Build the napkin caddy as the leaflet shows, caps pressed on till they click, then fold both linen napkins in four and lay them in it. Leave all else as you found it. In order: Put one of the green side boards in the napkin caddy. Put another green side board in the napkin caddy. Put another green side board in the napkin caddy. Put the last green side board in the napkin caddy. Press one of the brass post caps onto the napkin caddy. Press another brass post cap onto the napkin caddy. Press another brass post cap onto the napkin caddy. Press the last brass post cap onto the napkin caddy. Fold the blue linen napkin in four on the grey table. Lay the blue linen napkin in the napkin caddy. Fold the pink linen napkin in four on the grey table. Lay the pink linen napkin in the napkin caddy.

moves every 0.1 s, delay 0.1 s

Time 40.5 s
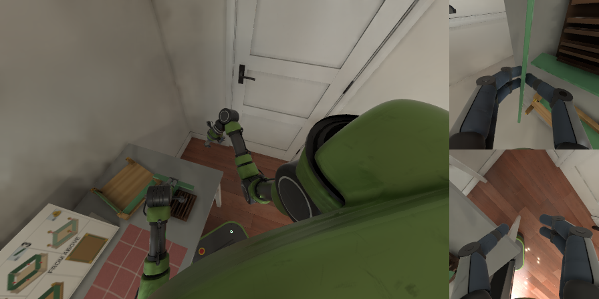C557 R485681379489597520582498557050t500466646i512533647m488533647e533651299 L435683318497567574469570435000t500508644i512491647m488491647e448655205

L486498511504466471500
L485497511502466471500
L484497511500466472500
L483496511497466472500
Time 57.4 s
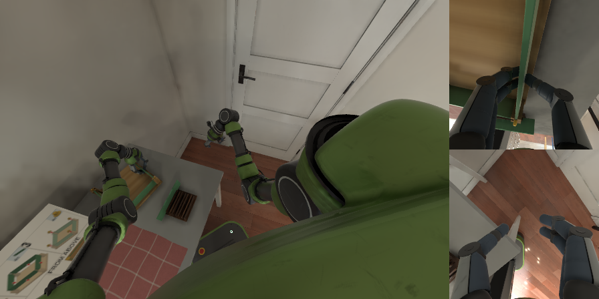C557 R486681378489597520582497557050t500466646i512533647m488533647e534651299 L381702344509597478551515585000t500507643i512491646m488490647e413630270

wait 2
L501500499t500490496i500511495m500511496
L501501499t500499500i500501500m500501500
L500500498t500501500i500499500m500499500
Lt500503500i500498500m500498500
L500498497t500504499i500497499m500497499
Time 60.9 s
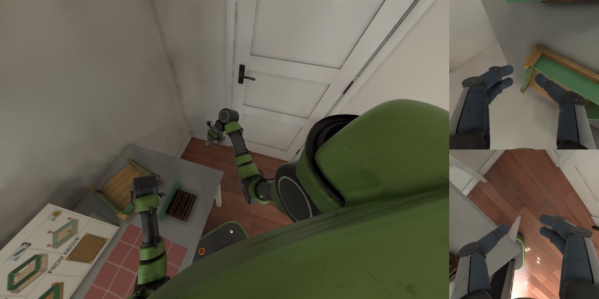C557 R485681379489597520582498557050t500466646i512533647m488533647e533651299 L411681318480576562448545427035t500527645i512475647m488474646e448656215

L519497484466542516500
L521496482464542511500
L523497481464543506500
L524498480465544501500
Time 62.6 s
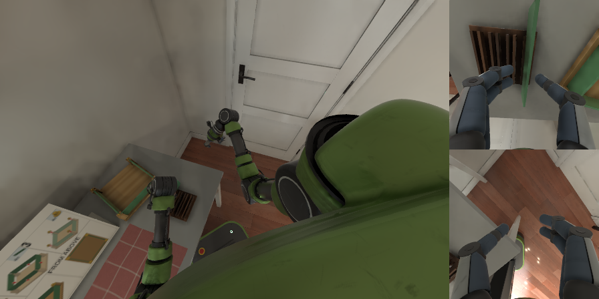C557 R485681379489597520582498557050t500466646i512533647m488533647e533651299 L429690302500600500405500531035t500527645i512475647m488474646e447656213

hold
hold
hold
L500500498
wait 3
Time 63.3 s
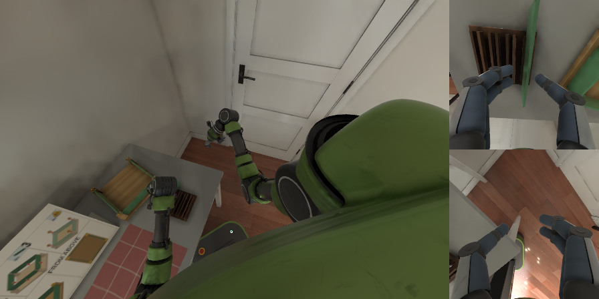C557 R485681379489597520582498557050t500466646i512533647m488533647e533651299 L429690302500600500405500531035t500527645i512475647m488474646e447656213

L497506500t500498500i500503500m500502500
L495512500500501499500t500495500i500505500m500505500
L494519500i500505500
L496520500t500495500i500505500m500505500
L497518500t500495500i500505500m500505500
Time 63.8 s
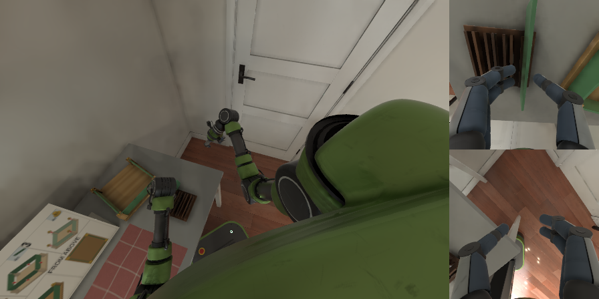C557 R485681379489597520582498557050t500466646i512533647m488533647e533651299 L427693302501600500405501532028t500523645i512478647m488478646e448656212

L499513500t500495500i500505500m500505500
L500508500t500495500i500505500m500505500
L500504499t500495500i500505500m500505500
Lt500495500i500506500m500505500
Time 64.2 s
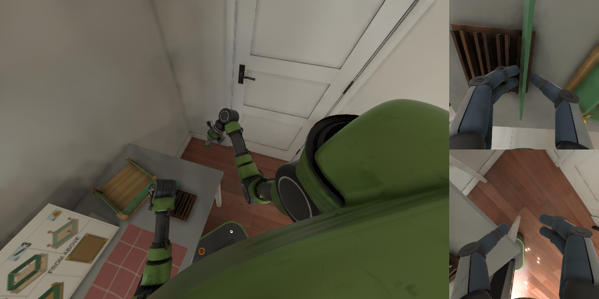C557 R485681379489597520582498557050t500466646i512533647m488533647e533651299 L427699302501600500405501532016t500517645i512484647m488484647e448656212

Lt500495500i500506500m500505500
Lt500495500i500506500m500505500
Lt500495500i500501500m500505500
Lt500498500m500505500
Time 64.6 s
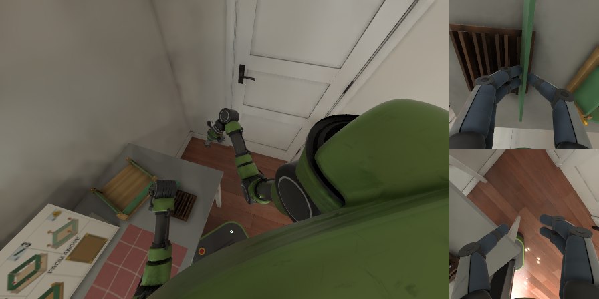C557 R485681379489597520582498557050t500466646i512533647m488533647e533651299 L427699302501600500405501532005t500511645i512489647m488489647e448656212

L500499499t500492496i500509496m500506497
L500492499t500484491i500516493m500513493
L500484499t500478487i500521490m500518490
L498471501
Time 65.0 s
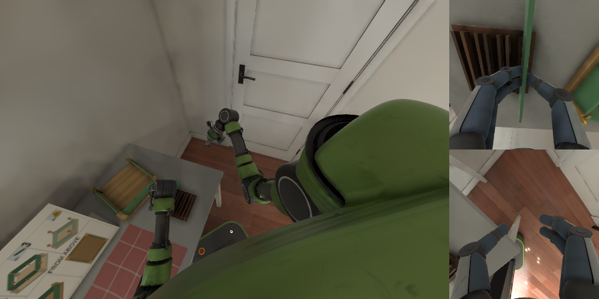C557 R485681379489597520582498557050t500466646i512533647m488533647e533651299 L427698302501600500405501532001t500508644i512491647m488491646e448656211

L492462503m500518491
L477459509499499500500
L460463515
L444471522498500499500
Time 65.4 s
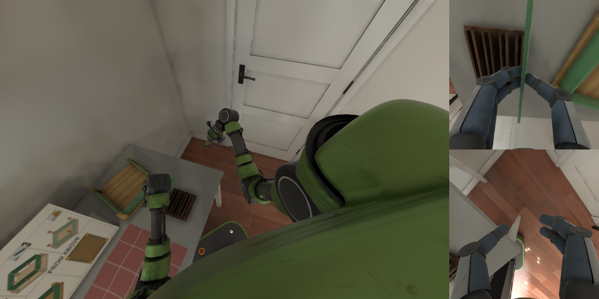C557 R485681379489597520582498557050t500466646i512533647m488533647e533651299 L422686304501600499405501531000t500508644i512491647m488491646e447656216

L435479525498501498500
L431483526498503498500
L429485526498504499500
L429485527498505499500
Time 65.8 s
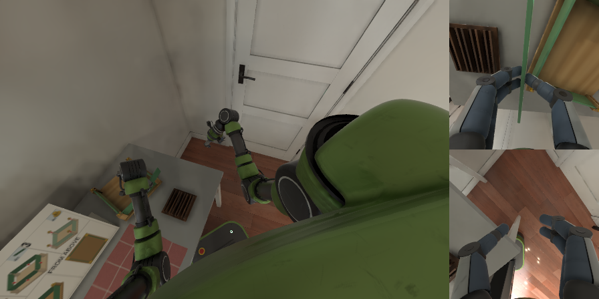C557 R485681378489597520582498557050t500466646i512533647m488533647e533651299 L401679313504600497406504533000t500508644i512491647m488491646e443655231

L430485527498506499500
L430485527498507499500
L430486527498508500500t500481490i500521490
L430486527498508500500
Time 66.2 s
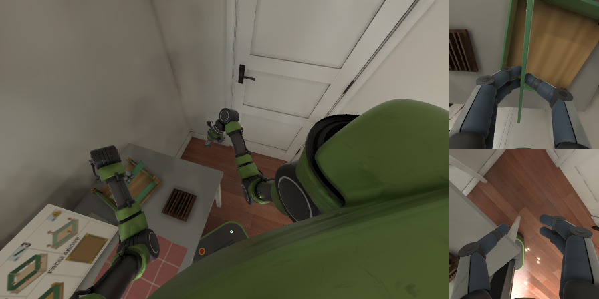C557 R485681378489597520582498557050t500466646i512533647m488533647e533651299 L377674322505600493408507540000t500508644i512491647m488491646e431649246

L431486527498509500500
L433489526498509499500
L438495524499509499500
L451506519499508500500
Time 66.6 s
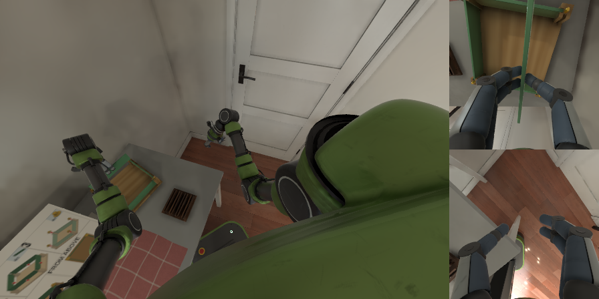C557 R486681378489597520582498557050t500466646i512533647m488533647e534651299 L353670331506599489413510549000t500508644i512491647m488491646e416638260

L466516513500506500500
L483524507
L494527502
L500523500
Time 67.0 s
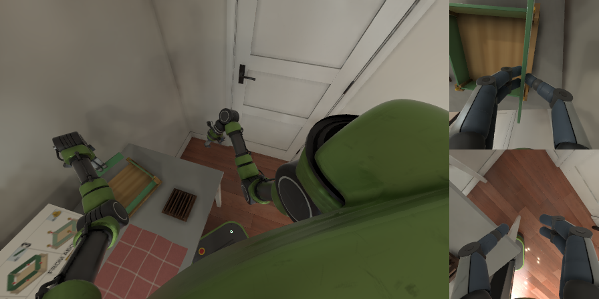C557 R486681378489597520582497557050t500466646i512533647m488533647e534651298 L342676336506599488417511554000t500508644i512491647m488491646e407630266

L501516499
L501508499
hold
hold
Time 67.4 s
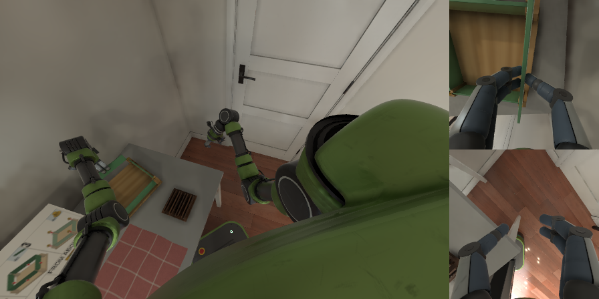C557 R486681378489597520582497557050t500466646i512533647m488533647e534651299 L341681336505599488417511554000t500508644i512491647m488491646e407630265

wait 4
L501498499t500482490i500521489m500519490
hold
hold
hold
L502500501498499502500
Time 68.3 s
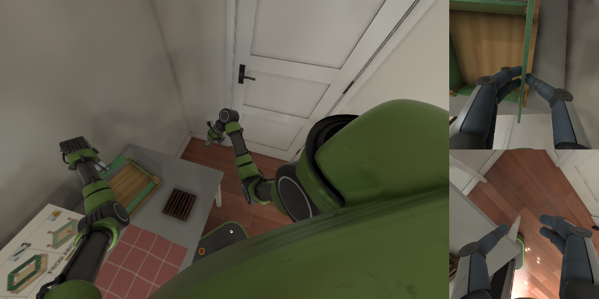C557 R486681378489597520582497557050t500466646i512533647m488533647e534651299 L341681336505599489417511554000t500508644i512491647m488491646e408631265

L502502502497499503500
L502504502496499503500
L502506500
L502505499498500501500
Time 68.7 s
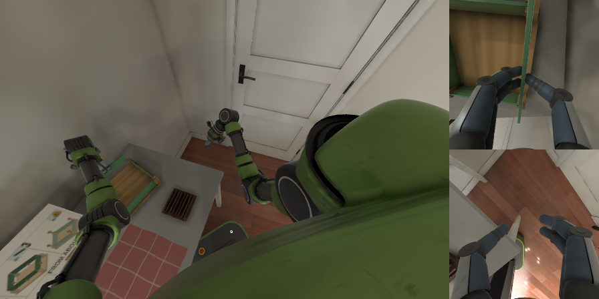C557 R486681378489597520582497557050t500466646i512533647m488533647e534651299 L342682336503599485416510553000t500508644i512491647m488491646e408630266

L502503498499501501500
L502500498500502501500
L503499498500503500500
L503499498
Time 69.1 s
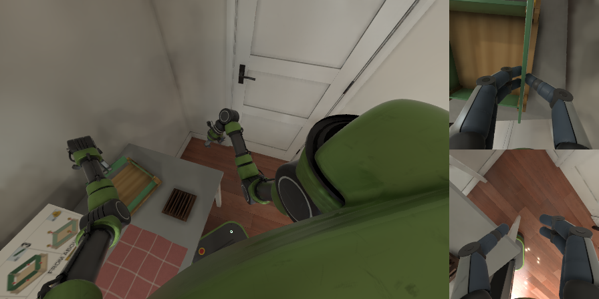C557 R486681378489597520582497557050t500466646i512533647m488533647e534651299 L342684336502599484416510554000t500508644i512491647m488491646e409630267

L503500499500502500500
L502502501
L501503504501500500500
L499504503503499498500
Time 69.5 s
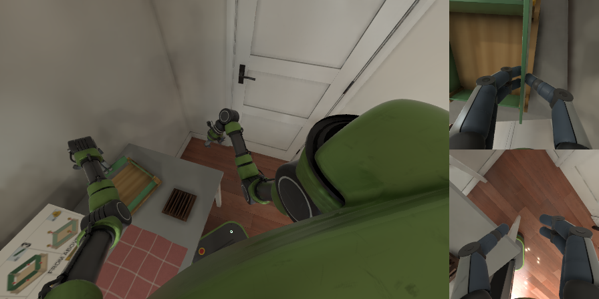C557 R486681378489597520582497557050t500466646i512533647m488533647e534651299 L343684336501599484417510555000t500508644i512491647m488491646e409631266

L500505502505499496500t500482491
L500506500506500496500
L501506499505500497500
L501504499504499498500
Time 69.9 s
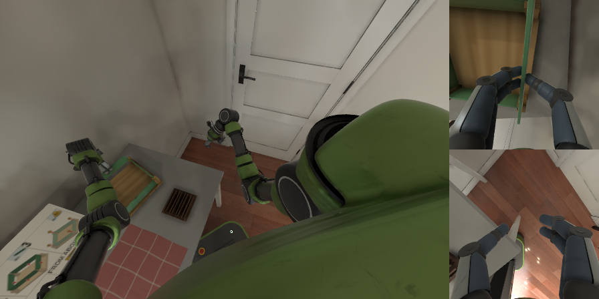C557 R486681378489597520582497557050t500466646i512533647m488533647e534651299 L342686337505599489417510555000t500508644i512491647m488491646e408630266

L502502498502498499500
L503500498501497499500
L504500498500497500500
L504500498500497500500
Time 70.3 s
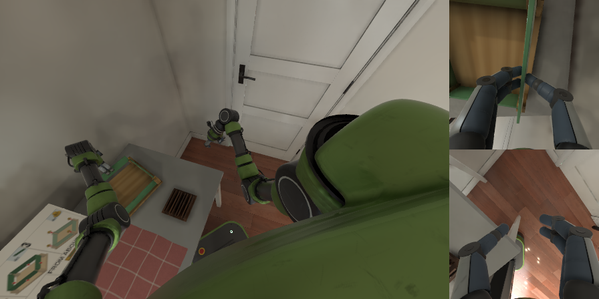C557 R486681378489597520582497557050t500466646i512533647m488533647e534651299 L343687337507599492416510554000t500508644i512491647m488491646e408631264

L503500498501497500500
L501502498501500499500
L498504499502502499500
L498504499501503499500
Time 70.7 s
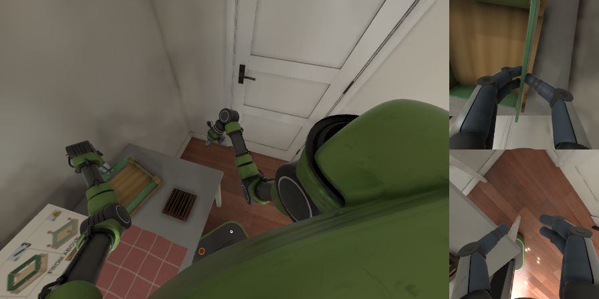C557 R486681378489597520582497557050t500466646i512533647m488533647e534651299 L343688337507599493415510552000t500508644i512492647m488491646e409632264

hold
hold
hold
L500493499t500483492i500521489m500520490
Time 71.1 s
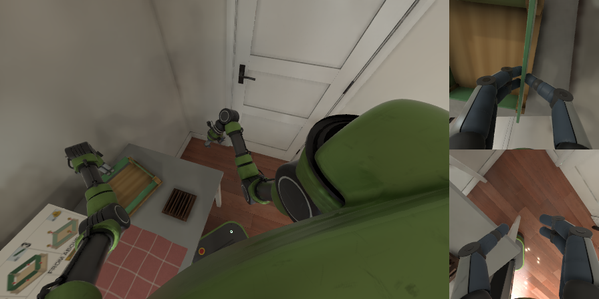C557 R486681378489597520582497557050t500466646i512533647m488533647e534651299 L343689337508599493417510554000t500508644i512491647m488491646e408632264

L500487499
L500481500
L501479500499501501500
L501480500498502502500
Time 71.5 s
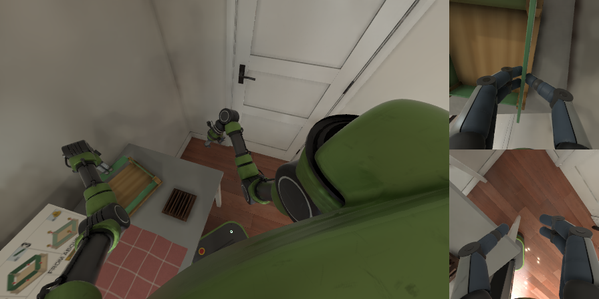C557 R486681378489597520582497557050t500466646i512533647m488533647e534651299 L342685337508599493417510554000t500508644i512492647m488491646e408632264

L501481500496502502500
L501483500496502502500
L501485501496502502500
L501490500
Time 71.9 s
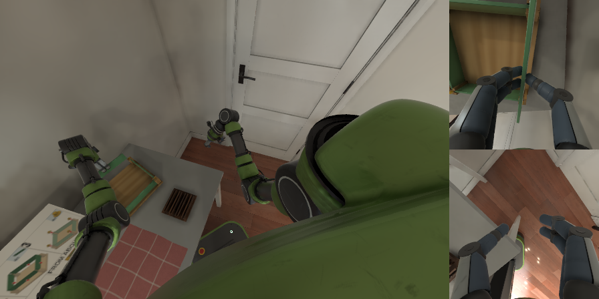C557 R486681378489597520582497557050t500466646i512533647m488533647e534651299 L342679337505599489418510556000t500508644i512492647m488491646e408631265

hold
hold
hold
L501503499499499501500
L501508499499498501500
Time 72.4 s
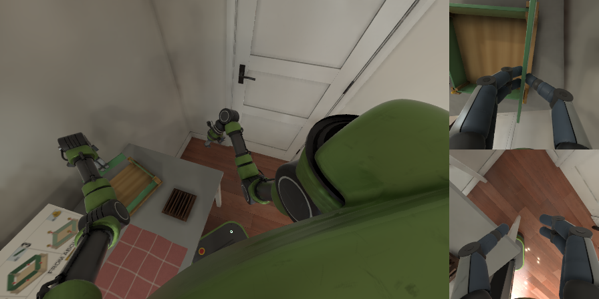C557 R486681378489597520582497557050t500466646i512533647m488533647e534651299 L342677337504599487418510556000t500508644i512492647m488491646e408630266

L501511500498497501500
L501512499498497500500
L501510500498498501500
L501509500498499501500
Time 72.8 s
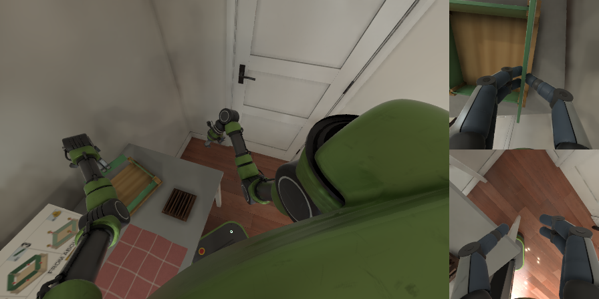C557 R486681378489597520582497557050t500466646i512533647m488533647e534651299 L342680337504599485416511554000t500508644i512492647m488491646e408630267

L502505500499500501500
L502503498500501501500
L502500498500502500500
L503499497500503500500
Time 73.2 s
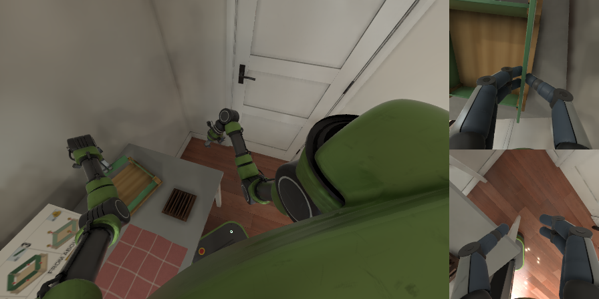C557 R486681378489597520582497557050t500466646i512533647m488533647e534651298 L343683337503599484416511553000t500508644i512492647m488491646e408629267

L503499498
L503501498500502500500
L502502501
L500503503501499499500
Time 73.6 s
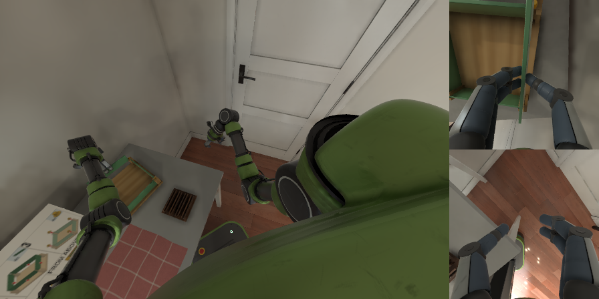C557 R486681378489597520582497557050t500466646i512533647m488533647e534651299 L343683337502599484418511555000t500508644i512491647m488492646e409630267

L499504503503499498500
L499505501505500497500
L500506500505500496500
L501505499505500496500
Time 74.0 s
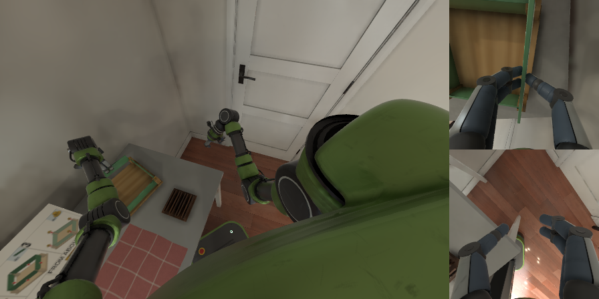C557 R486681378489597520582497557050t500466646i512533647m488533647e534651299 L343685338504599486417511555000t500508644i512492647m488492646e408630267

L502504499504499497500
L503502499503498499500
L503500499501497500500
L504499499500497500500
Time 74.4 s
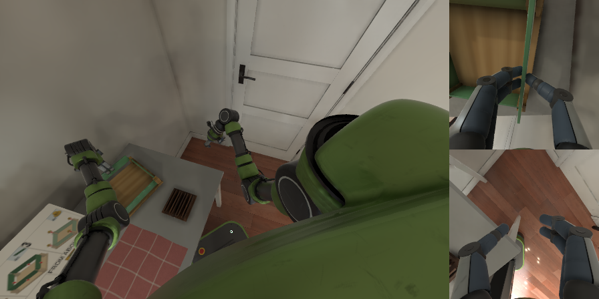C557 R486681378489597520582497557050t500466646i512533647m488533647e534651299 L343687337508599491417512555000t500508644i512492647m488491646e408631265

L504499498500497500500
L504500498t500483492m500520489
L501502499501500499500
L499504499502502499500
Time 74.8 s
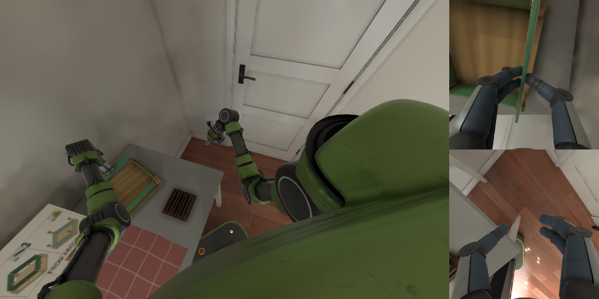C557 R486681378489597520582497557050t500466646i512533647m488533647e534651299 L344687337508599492416511553000t500509644i512492647m488491646e408631265

L498504499
L499502499501502500500
hold
hold
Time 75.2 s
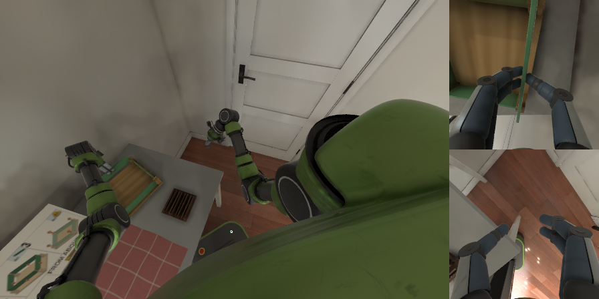C557 R486681378489597520582497557050t500466646i512533647m488533647e534651299 L343688337509599493417511554000t500509644i512492647m488491646e408631264

L500499499500500500500
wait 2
L501503499
L501507499
L501512499
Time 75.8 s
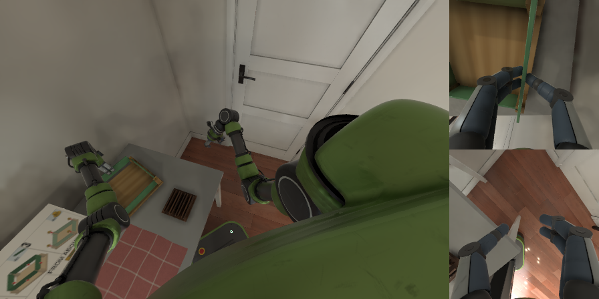C557 R486681378489597520582497557050t500466646i512533647m488533647e534651299 L343689337509599493417511555000t500509644i512492647m488491646e408631264

L501515499
L501516499
L501516499
L501514499
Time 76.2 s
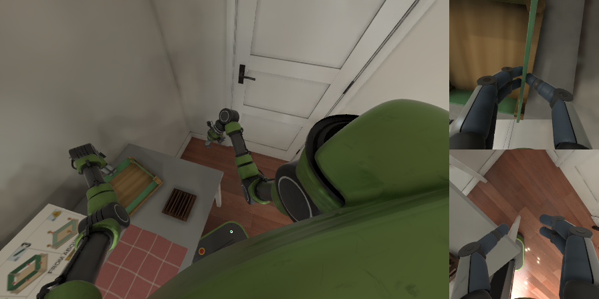C557 R486681378489597520582497557050t500466646i512533647m488533647e534651299 L343694337509599493417511555000t500509644i512492647m488491646e408631264

L500511499
L500507499
hold
hold
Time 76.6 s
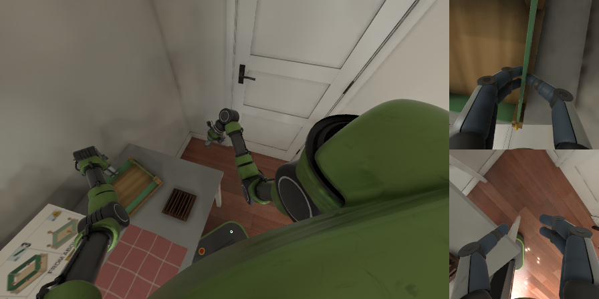C557 R486681378489597520582497557050t500466646i512533647m488533647e534651299 L343698337509599493417511555000t500509644i512492647m488491646e407631265

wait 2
L501501499t500491497i500511495m500511495
L501502499t500501500i500501500m500501500
Lt500502500i500499500m500499500
L501501499t500503500i500498500m500498500
L501498499t500503500i500496500m500496500
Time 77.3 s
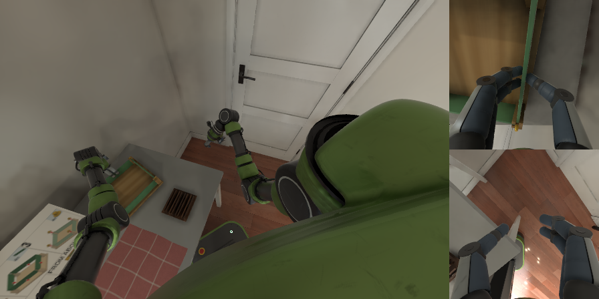C557 R486681378489597520582498557050t500466646i512533647m488533647e533651299 L343698337508599493417511555003t500511645i512491647m488490647e407631265

L500493499t500508500i500490500m500492500
L501486499t500516501i500484500m500485500
L501480498t500513501m500487500
L504472491m500491500
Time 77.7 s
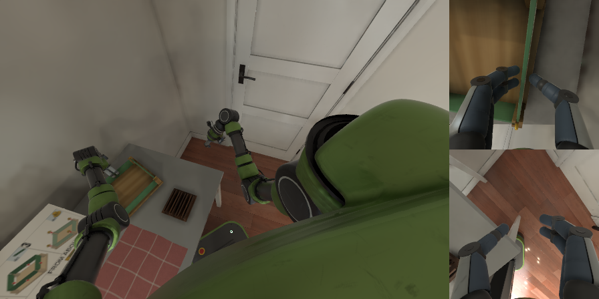C557 R486681378489597520582497557050t500466646i512533647m488533647e534651299 L343697337509599493417511555020t500519645i512482647m488482647e408631264

L509468482500499500500t500503500
L517469464500497500500
L525474448500496500500
L530482435500496500500
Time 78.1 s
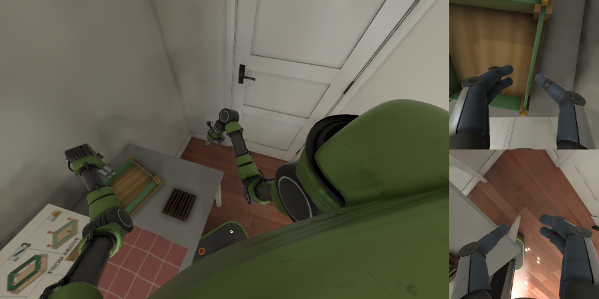C557 R486681378489597520582498557050t500466646i512533647m488533647e534651298 L345687332508599493416511554037t500528646i512474647m488473647e411636259

L533488429500495500500
L533492427500494499500
L533495427499494499500
L531497426499493499500
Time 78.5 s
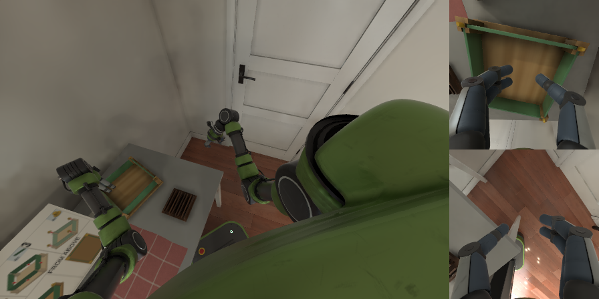C557 R486681378489597520582498557050t500466646i512533647m488533647e534651299 L356682310508600495413510549037t500528646i512473647m488473647e423648243

L529498425499491500500
L525498424500489500500
L521499423500487500500
L514499422500484500500
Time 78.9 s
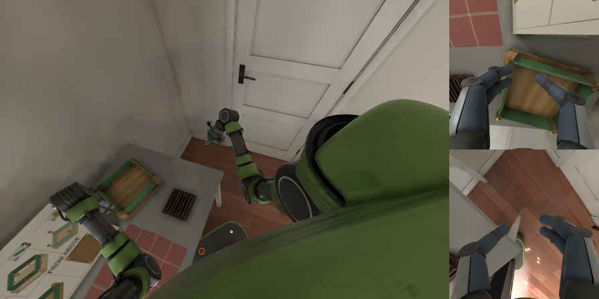C557 R486681378489597520582498557050t500466646i512533647m488533647e533651299 L365681285508600496409509540037t500528646i512473647m488473647e436655226

L509500421499481500500
L502500420499478500500
L496501421499477500500
L489501421499475501500
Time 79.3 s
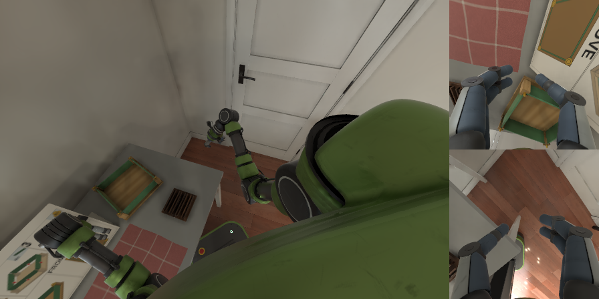C557 R485681379489597520582498557050t500466646i512533647m488533647e533651299 L369681259509600498403509521037t500528646i512473647m488473647e449656214

L483501422499474501500
L477502423499473501500
L472502425499473501500
L468503426499474501500
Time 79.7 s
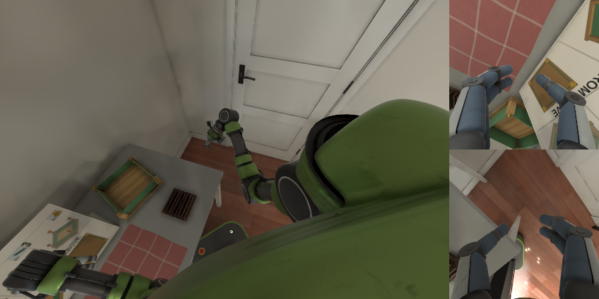C557 R485681379489597520582498557050t500466646i512533647m488533647e533651299 L364681233509600501401509491037t500528646i512473647m488473647e454656213

L465503427499476501500
L463503429499478501500
L460503430499480501500
L457504432499482501500
